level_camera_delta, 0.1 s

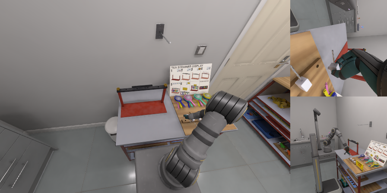R 321 641 391, -7 82 57, -99 0 -13, 11, tips 13 26 104, 17 49 105, 3 50 105. Base. Head -8 47. Camera 1554, 0 73 68, 100 0 0

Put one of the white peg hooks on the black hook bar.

R447450524498496502489t501513496i500491497m500495498
